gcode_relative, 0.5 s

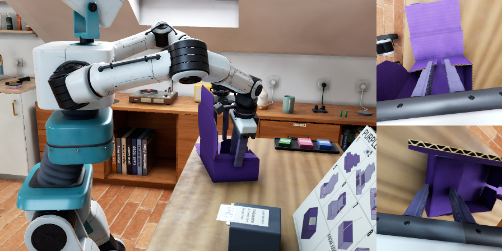R 522 -100 918, 0 31 -95, 0 95 31, 48. L 522 117 914, 1 -1 -100, 100 1 1, 27. Base. Camera 177 -1194 1350, 16 95 -28, 99 -16 2

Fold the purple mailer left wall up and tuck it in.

T1 G91 G1 X-0.1 Y-2.9 Z-15.9 A-16.5 B-0.2 C0.1 S48.2
T2 G91 G1 X0.0 Y0.0 Z0.0 A0.0 B0.0 C0.0 S31.1
